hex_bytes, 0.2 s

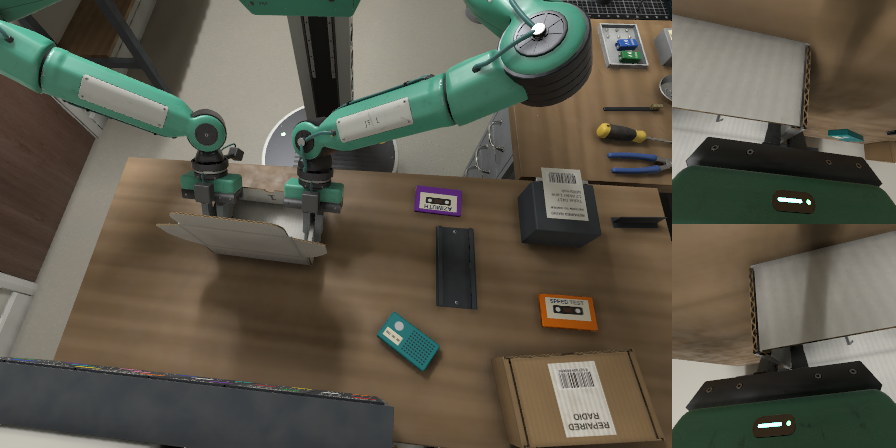R -291 715 297, -8 74 -67, 99 -2 -15, 17. L -86 715 271, -10 73 -68, 99 0 -15, 9. Base. Camera 752, -5 92 39, 100 5 0

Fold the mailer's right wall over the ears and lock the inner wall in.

7FE7FE80480A7E97F4EA1800800800800800800FEE800800800
